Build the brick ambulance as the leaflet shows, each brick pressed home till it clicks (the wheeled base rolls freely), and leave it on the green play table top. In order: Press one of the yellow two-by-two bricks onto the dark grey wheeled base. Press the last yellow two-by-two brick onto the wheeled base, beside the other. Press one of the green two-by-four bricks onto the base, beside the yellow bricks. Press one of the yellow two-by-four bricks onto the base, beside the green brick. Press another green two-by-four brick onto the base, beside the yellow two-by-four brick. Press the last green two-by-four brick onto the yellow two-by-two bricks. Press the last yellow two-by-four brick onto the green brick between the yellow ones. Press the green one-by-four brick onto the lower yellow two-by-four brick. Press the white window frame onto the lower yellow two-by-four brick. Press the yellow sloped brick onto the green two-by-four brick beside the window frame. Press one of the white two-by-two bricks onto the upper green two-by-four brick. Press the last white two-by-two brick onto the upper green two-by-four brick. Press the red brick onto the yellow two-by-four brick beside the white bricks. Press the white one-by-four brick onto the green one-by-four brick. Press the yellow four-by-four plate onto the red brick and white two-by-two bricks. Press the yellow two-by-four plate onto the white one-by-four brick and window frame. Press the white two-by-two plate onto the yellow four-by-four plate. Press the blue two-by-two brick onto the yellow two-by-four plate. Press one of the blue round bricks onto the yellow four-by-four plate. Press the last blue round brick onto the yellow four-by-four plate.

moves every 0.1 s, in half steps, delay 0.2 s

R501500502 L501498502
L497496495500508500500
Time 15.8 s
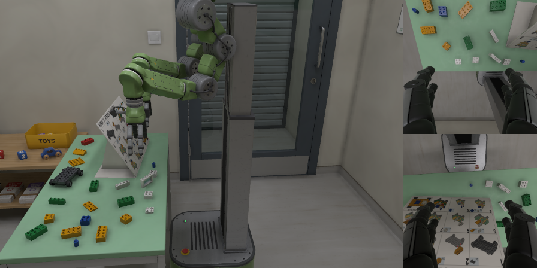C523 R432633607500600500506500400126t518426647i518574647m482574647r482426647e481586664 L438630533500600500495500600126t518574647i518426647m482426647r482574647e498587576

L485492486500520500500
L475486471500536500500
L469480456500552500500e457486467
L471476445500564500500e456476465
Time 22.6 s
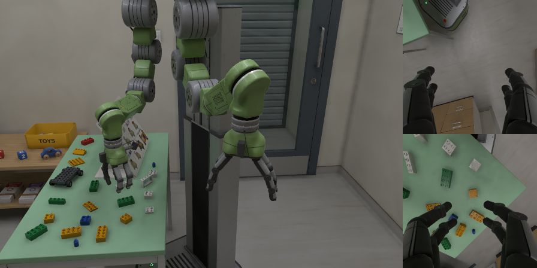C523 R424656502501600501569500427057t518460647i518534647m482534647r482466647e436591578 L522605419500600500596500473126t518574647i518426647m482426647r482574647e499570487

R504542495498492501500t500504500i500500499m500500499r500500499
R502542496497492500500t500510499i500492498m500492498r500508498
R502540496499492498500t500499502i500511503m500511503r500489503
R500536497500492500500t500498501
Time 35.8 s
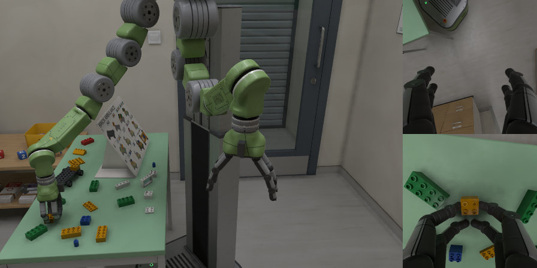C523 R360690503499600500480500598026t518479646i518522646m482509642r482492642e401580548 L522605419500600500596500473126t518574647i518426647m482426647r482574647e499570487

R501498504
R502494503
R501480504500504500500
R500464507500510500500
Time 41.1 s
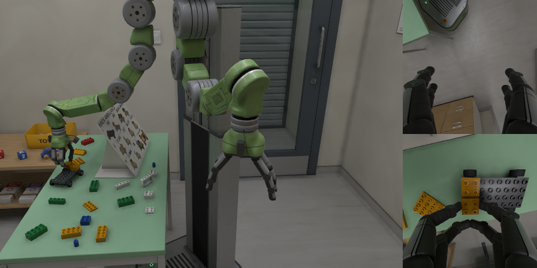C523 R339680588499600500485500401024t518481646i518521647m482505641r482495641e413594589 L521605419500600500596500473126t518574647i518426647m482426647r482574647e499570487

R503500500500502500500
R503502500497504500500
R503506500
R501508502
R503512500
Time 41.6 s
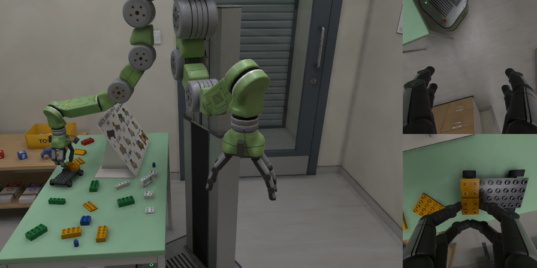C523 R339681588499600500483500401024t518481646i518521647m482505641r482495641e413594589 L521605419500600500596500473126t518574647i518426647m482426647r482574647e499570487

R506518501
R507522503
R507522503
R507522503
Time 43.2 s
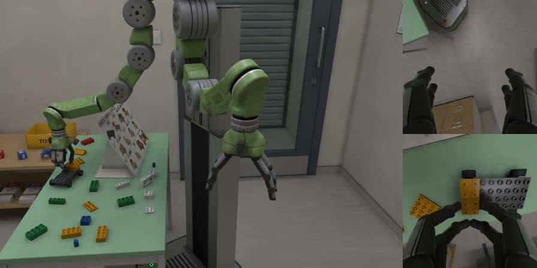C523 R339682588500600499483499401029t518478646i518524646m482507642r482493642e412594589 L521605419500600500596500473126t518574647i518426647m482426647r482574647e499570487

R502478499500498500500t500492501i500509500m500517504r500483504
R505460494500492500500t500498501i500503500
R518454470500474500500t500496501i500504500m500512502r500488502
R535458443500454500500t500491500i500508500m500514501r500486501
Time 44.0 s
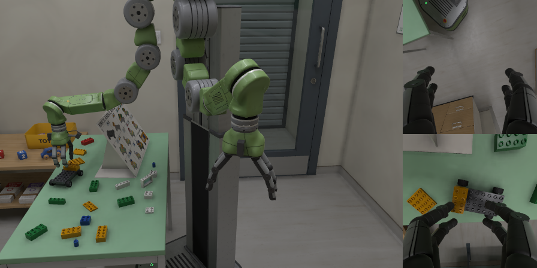C523 R346672576499600499512499401061t518461647i518538647m482536647r482464647e421594587 L522605419500600500596500473126t518574647i518426647m482426647r482574647e499570487

R589496407499426498500i500501500
R595502413499426498500
R604506421499426498500
R609512429499426498500
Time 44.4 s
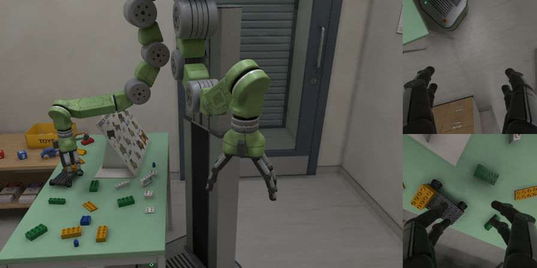C523 R362670555500600500561500421079t518452647i518548647m482547646r482452647e432594586 L522605419500600500596500473126t518574647i518426647m482426647r482574647e499570487

R615514438499426498500
R617516444499426498500
R620520451498426497500
R622522457498426497500
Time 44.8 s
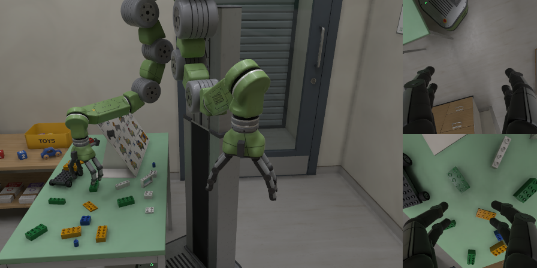C523 R384672539500600501593501463079t518452647i518548647m482547646r482452647e440594591 L522605419500600500596500473126t518574647i518426647m482426647r482574647e499570487

R618522463496430498500
R612520467497434500500
R590516475499446498500
R566512482498460497500
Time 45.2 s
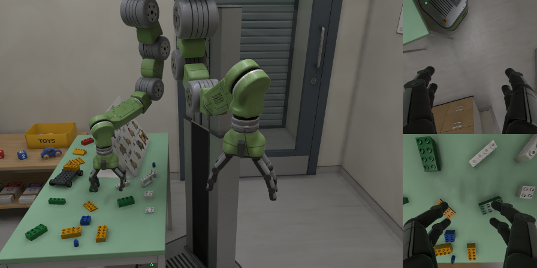C523 R409676530499600501599501514079t518452647i518548647m482547646r482452647e442594597 L522605419500600500596500473126t518574647i518426647m482426647r482574647e499570487

R536508492498478497500
hold
hold
hold
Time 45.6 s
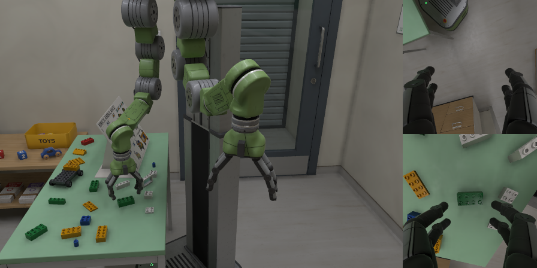C523 R423678525499600500590501543079t518452647i518548647m482547646r482452647e440595598 L522605419500600500596500473126t518574647i518426647m482426647r482574647e499570487

hold
R498528501
R497554500t500503500i500497500m500497500r500503500
R498554501t500509500i500492500m500491500r500508500
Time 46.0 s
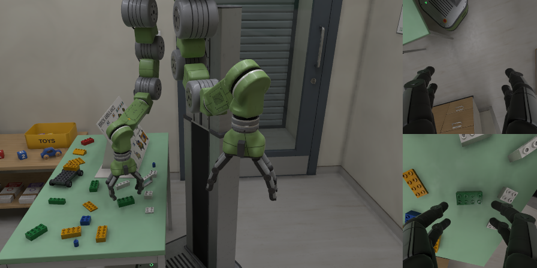C523 R424678525500600500590500543079t518452647i518548647m482547646r482452647e440595598 L522605419500600500596500473126t518574647i518426647m482426647r482574647e499570487

R500540500t500512500i500488500m500487500r500512500
R501526502t500511500i500488500m500488500r500512500
R500516503t500511500i500488500m500488500r500512500
R500508503t500499500i500501500m500489500r500512500
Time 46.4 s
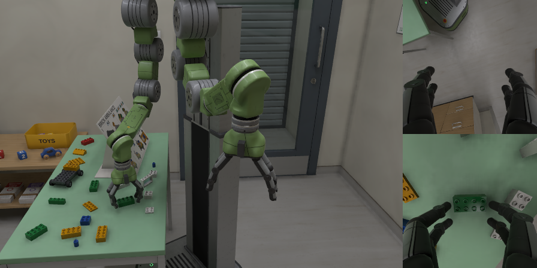C523 R423689525500600501590500543065t518460647i518541647m482540646r482459647e439597594 L522605419500600500596500473126t518574647i518426647m482426647r482574647e499570487

Rt500502500i500496500m500498500r500502500
Rt500506499i500490499m500496499r500504499
R500502503t500511498i500484498m500493498r500507498
Rm500492498
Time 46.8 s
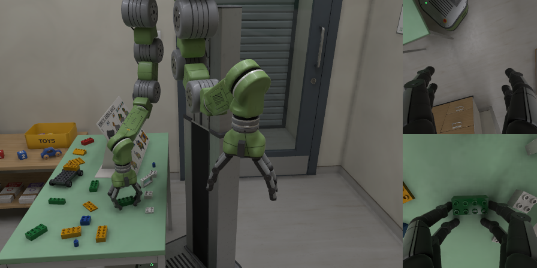C523 R423691525500600500590500543061t518462647i518540647m482528646r482471647e439597594 L522605419500600500596500473126t518574647i518426647m482426647r482574647e499570487

Rt500513498i500482497m500492498r500509498
R501502502
Rr500503499
hold
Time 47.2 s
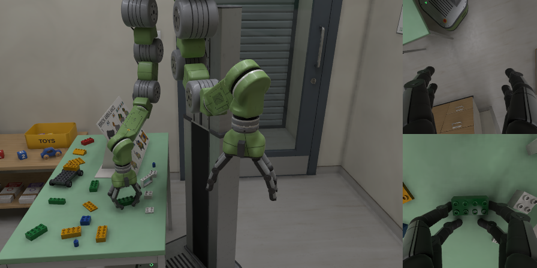C523 R423691525500600500590500543058t518464647i518538647m482521644r482478645e439597594 L522605419500600500596500473126t518574647i518426647m482426647r482574647e499570487

R500500503
R500498503
R500492503
R500480500
R498468504
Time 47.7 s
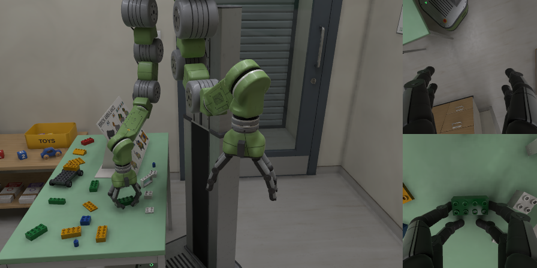C523 R423691525500600500590500543058t518464647i518538647m482519644r482481644e439597594 L522605419500600500596500473126t518574647i518426647m482426647r482574647e499570487

R487462524
R475464545e514482537
R466472563
R461480572
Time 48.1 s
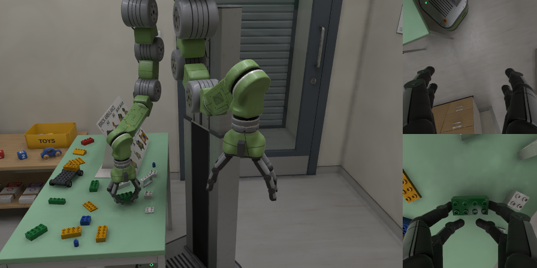C523 R422685527500600500590500543058t518464647i518538647m482519644r482481644e440596597 L522605419500600500596500473126t518574647i518426647m482426647r482574647e499570487

R466490563
R475498545
R486500525
hold
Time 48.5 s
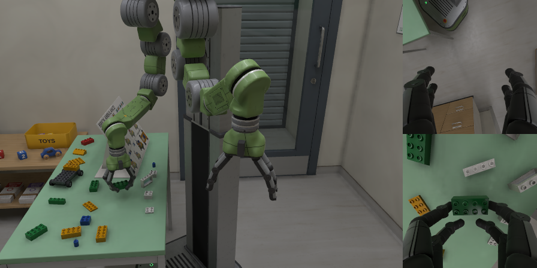C523 R415681540500600500590500543058t518464647i518538647m482519644r482481644e446592606 L522605419500600500596500473126t518574647i518426647m482426647r482574647e499570487

hold
hold
B500500501
B500502508
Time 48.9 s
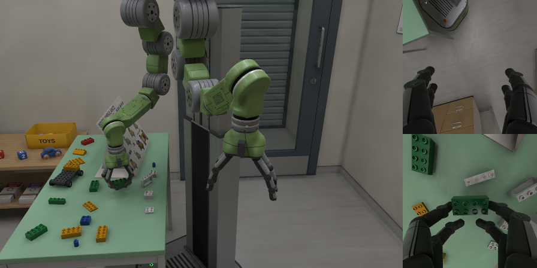C523 R413681543500600500590500543058t518464647i518538647m482519644r482481644e448592607 L522605419500600500596500473126t518574647i518426647m482426647r482574647e499570487

B500506523
B500511539
B500515553
B500517563
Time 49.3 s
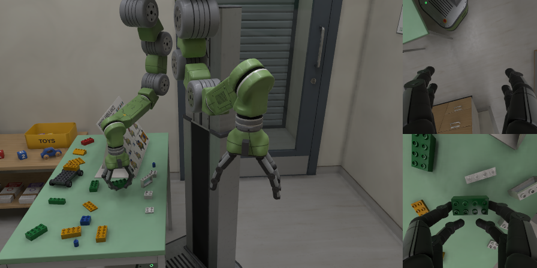C523 R414681540500600500589500546058t518464647i518538647m482519644r482481644e447592605 L526605420501600500597499476126t518574647i518426647m482426647r482574647e502570487

B500519570
B500519572
B500519570
B500517564
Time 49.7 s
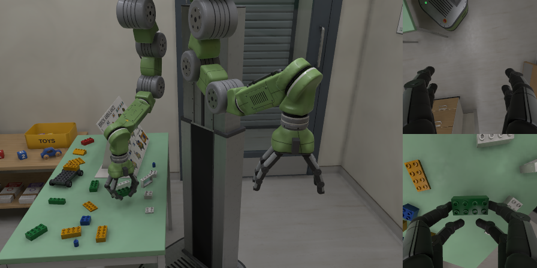C523 R423681523500600500580500560058t518464647i518538647m482519644r482481644e443592593 L554605423500600500600500493126t518574647i518426647m482426647r482574647e518570486

B500514553
B500510539
B500506524
hold
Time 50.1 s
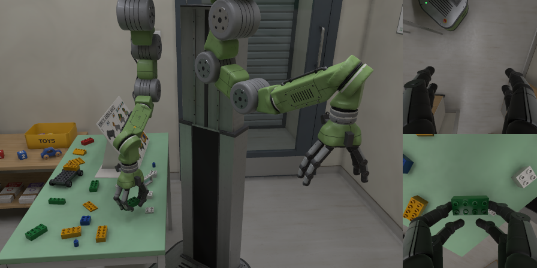C523 R435681506500600500567500574058t518464647i518538647m482519644r482481644e442592579 L582605433500600500599500512126t518574647i518426647m482426647r482574647e535570488

hold
hold
hold
hold
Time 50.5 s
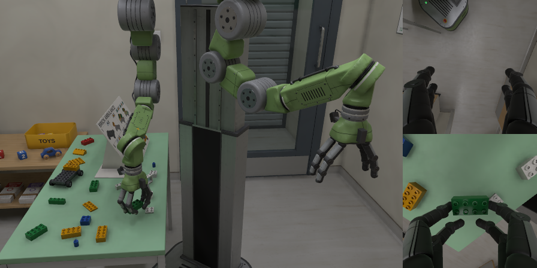C523 R438681503500600500564500577058t518464647i518538647m482519644r482481644e442592576 L588605436500600500599500516126t518574647i518426647m482426647r482574647e539570489

hold
hold
hold
hold
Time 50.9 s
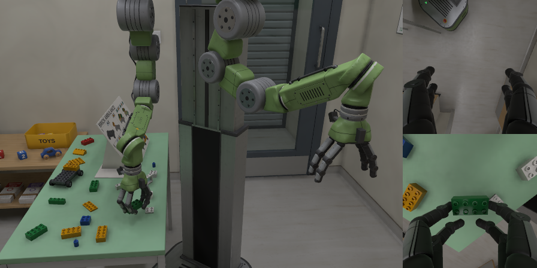C523 R438681503500600500564500577058t518464647i518538647m482519644r482481644e442592576 L588605436500600500599500516126t518574647i518426647m482426647r482574647e539570489

R475494493500504500500
R450492482500510500500
R420494466500520500500
R398494457500528500500
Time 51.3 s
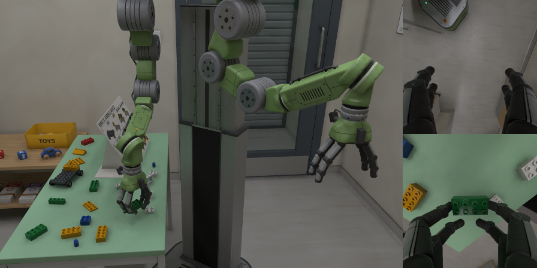C523 R436680503500600500565500576058t518464647i518538647m482519644r482481644e442592575 L588605436500600500599500516126t518574647i518426647m482426647r482574647e539570489

R384492458500532500500
R377490465501532502500
R376490488501532502500
R377490514500532503500
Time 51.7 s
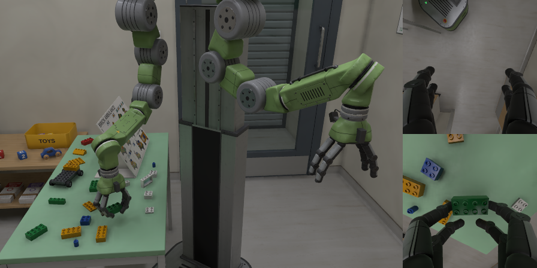C523 R416679495501600500577499564058t518464647i518538647m482519644r482481644e444594563 L588605436500600500599500516126t518574647i518426647m482426647r482574647e539570489

R388492550500532503500
R404492578501532502500
R418494598501534502500
R426494607502534503500
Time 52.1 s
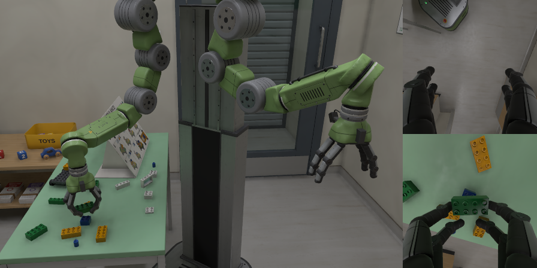C523 R391677497501600499590499544058t518464647i518538647m482519644r482481644e439594554 L588605436500600500599500516126t518574647i518426647m482426647r482574647e539570489

R432494612502532503500
R435494612501532502500
R435494612503532500500
R435492612503532500500
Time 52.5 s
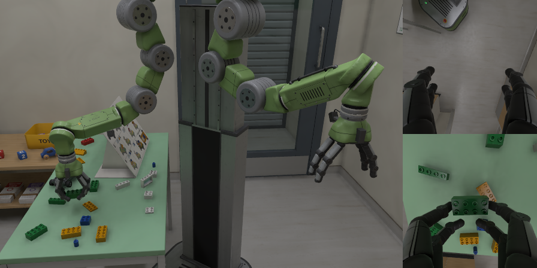C523 R375676518501600499598500522058t518464647i518538647m482519644r482481644e440594555 L588605436500600500599500516126t518574647i518426647m482426647r482574647e539570489

R435492612503534500500
R432492612503532500500
R432496612503528500500
R435500608503520500500
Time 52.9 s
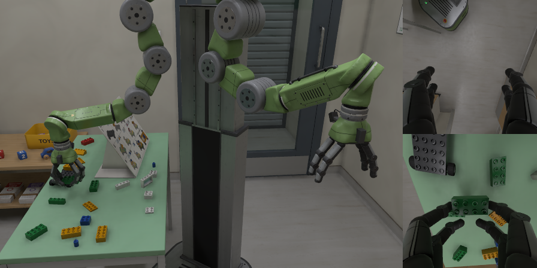C523 R362674542501600499600499498058t518464647i518538647m482519644r482481644e435594555 L588605436500600500599500516126t518574647i518426647m482426647r482574647e539570489

R440508599503512500500
R450514582
R470526548
R490532517
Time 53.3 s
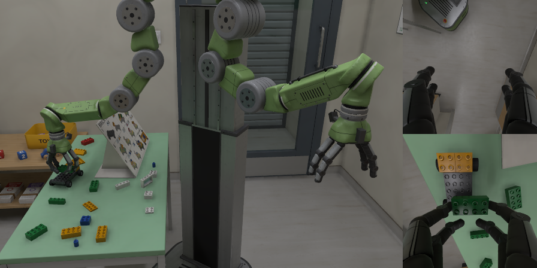C523 R348675564501600499599499483058t518464647i518538647m482519644r482481644e422592558 L588605436500600500599500516126t518574647i518426647m482426647r482574647e539570489

R500522500
hold
hold
hold
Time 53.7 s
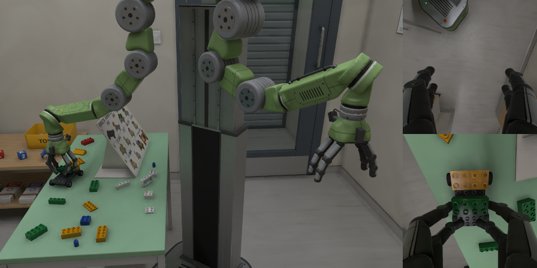C523 R344680570501600500598499482058t518464647i518538647m482519644r482481644e416592560 L588605437500600500599500516126t518574647i518426647m482426647r482574647e539570489

R502502513501500502500t500516497i500478496m500495499r500504499
R503504522t500526493i500463489m500481493r500518493
R503504518501500502500t500536487i500450479m500470484r500530484
Ri500449479
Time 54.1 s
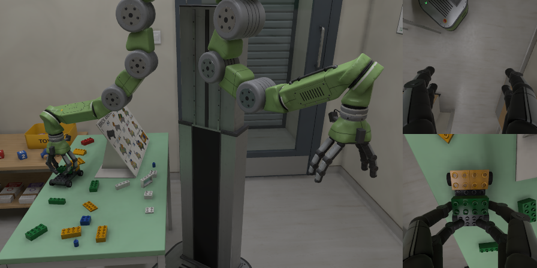C523 R344680571500600500598500483058t518464647i518538647m482518644r482482644e416592560 L588605436500600500599500516126t518574647i518426647m482426647r482574647e539570489

R501500502t500539485i500447476m500482489r500519489
Rm500482490r500518490
Ri500447477
R501502502
R501504504499500498500
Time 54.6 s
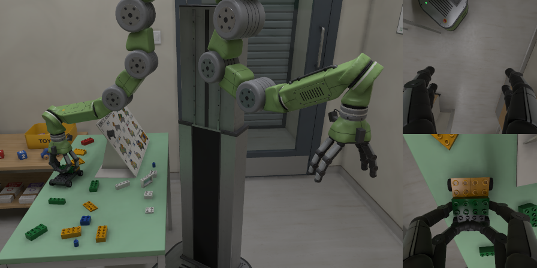C523 R345681573500600501598500483056t518466646i518538646m482505638r482495639e416592560 L588605436500600500599500516126t518574647i518426647m482426647r482574647e539570489

R501506504
R501510502
R504516499
R504520499
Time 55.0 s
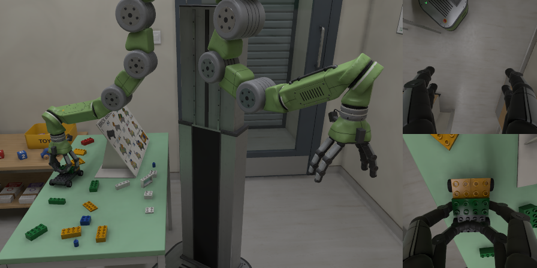C523 R345682574500600500598500483056t518466646i518538646m482505639r482494639e415592561 L588605436500600500599500516126t518574647i518426647m482426647r482574647e539570489

R507526500499500498500
R509530499
R509526499
R509526499
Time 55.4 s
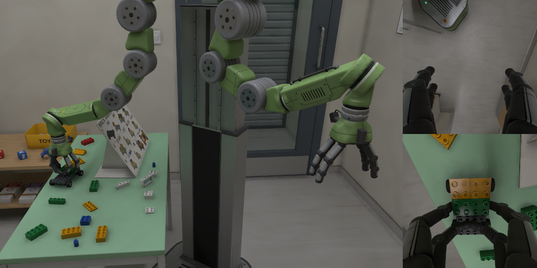C523 R345683574500600501598500482056t518466646i518539646m482505639r482494639e414592561 L588605436500600500599500516126t518574647i518426647m482426647r482574647e539570489

hold
hold
hold
R504512499499500498500t500529491i500457487m500486493r500514493
R501502502500500500500t500510498i500484498m500495498r500505498
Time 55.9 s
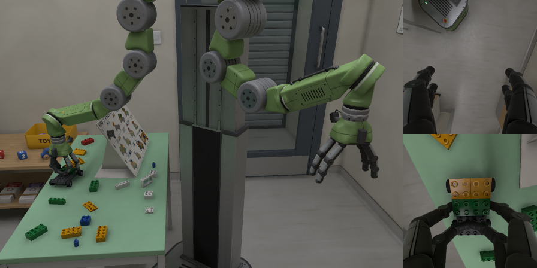C523 R344684574500600502598500482056t518467646i518539646m482505639r482494639e414592561 L589605436500600500599500516126t518574647i518426647m482426647r482574647e539570489

R500500503t500499500i500500501m500501500r500499500
Ri500501500
Rt500498500i500501500m500501500r500499500
R500498500t500498500m500502500r500498500
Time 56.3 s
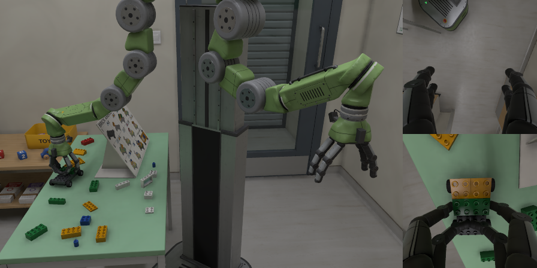C523 R344683574500600502598500482059t518466646i518541646m482506640r482493640e415592560 L588605436500600500599500516126t518574647i518426647m482426647r482574647e539570489

Rt500494500i500504500m500508502r500492502
R500494500t500489500i500510500m500524505r500476505
R502478499t500489500i500512500m500532506r500469506
R504462495t500501500i500501500m500521504r500480504
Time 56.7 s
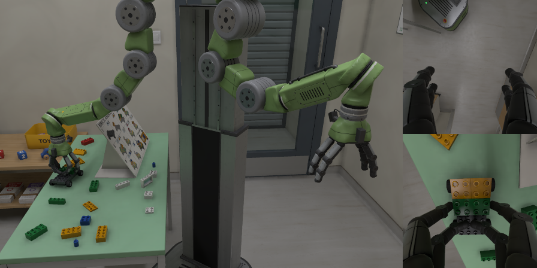C523 R344683574500600502598500482064t518462646i518543647m482509640r482490640e415592561 L588605436500600500599500516126t518574647i518426647m482426647r482574647e539570489

R515456470500490500500t500500501i500501500m500516502r500485502
R530458439500480500500t500496501i500504500m500513501r500488501
R543464413500462500500t500494500i500504500r500489501
R552472397497446500500t500498500i500501500r500493500
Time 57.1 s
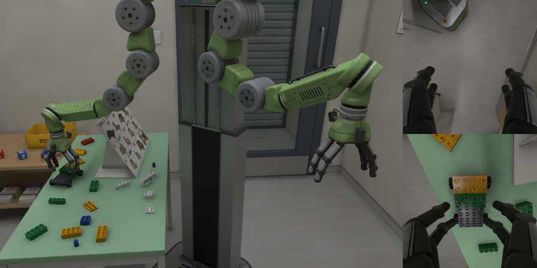C523 R345677571500600502599501485077t518456646i518550647m482537646r482463646e419592559 L588605437500600500599500516126t518574647i518426647m482426647r482574647e539570489

R558482388497438500500i500498500m500503500
R559488387499436498500t500501500i500496500
R560494388499436498500i500496500
R562500390498436497500i500496500
